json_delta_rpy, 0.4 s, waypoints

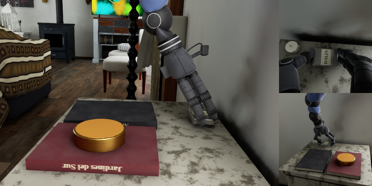R 656 -797 27, 31 -40 -86, -71 -70 7, 72, tips 0 -47 176, 15 44 178, -15 50 178. Camera 99 -1130 238, 67 69 -26, 72 -69 4

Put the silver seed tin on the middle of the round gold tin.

{"arm": {"position": {"x": -5.4, "y": 0.4, "z": 15.0}, "rotation": {"roll": 0.2, "pitch": -0.1, "yaw": 0.0}, "grip": 0.38, "thumb": {"thumb_x": 0.0, "thumb_y": 10.5, "thumb_z": -0.9}, "index": {"index_x": 0.0, "index_y": -5.5, "index_z": 0.1}, "middle": {"middle_x": 0.0, "middle_y": -11.9, "middle_z": -1.0}}}
